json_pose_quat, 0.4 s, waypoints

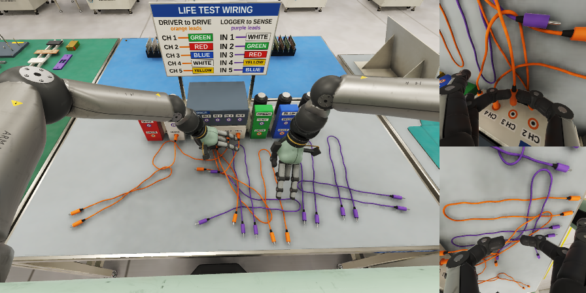R 459 -202 106, -12 20 -97, -99 -5 11, 23, tips 0 -21 129, 23 102 129, 0 19 131, -23 102 129. L 616 -12 38, 19 -42 -89, 10 91 -41, 5, tips 0 14 129, 23 -78 145, 0 -9 131, -23 -78 145. Base. Head -2 53. Camera 131 -3 696, 60 -2 -80, -3 -100 0
{"right": {"position": [0.459, -0.202, 0.106], "rotation": [0.032, -0.715, 0.689, 0.114], "gripper": 0.023, "thumb": [0.000, -0.021, 0.129], "index": [0.023, 0.102, 0.129], "middle": [0.000, 0.019, 0.131], "ring": [-0.023, 0.102, 0.129]}, "left": {"position": [0.616, -0.012, 0.038], "rotation": [0.102, 0.027, 0.971, -0.213], "gripper": 0.005, "thumb": [0.000, 0.014, 0.129], "index": [0.023, -0.078, 0.145], "middle": [0.000, -0.009, 0.131], "ring": [-0.023, -0.078, 0.145]}, "base": [0.000, 0.000, 0.000], "head": [-0.033, 0.927]}

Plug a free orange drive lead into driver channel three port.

{"right": {"position": [0.459, -0.203, 0.106]}, "left": {"position": [0.634, -0.014, 0.036], "rotation": [0.104, 0.025, 0.971, -0.214], "gripper": 0.000, "thumb": [0.000, 0.005, 0.124], "index": [0.023, -0.074, 0.146], "middle": [0.000, 0.004, 0.123], "ring": [-0.023, -0.075, 0.146]}, "head": [-0.030, 0.923]}
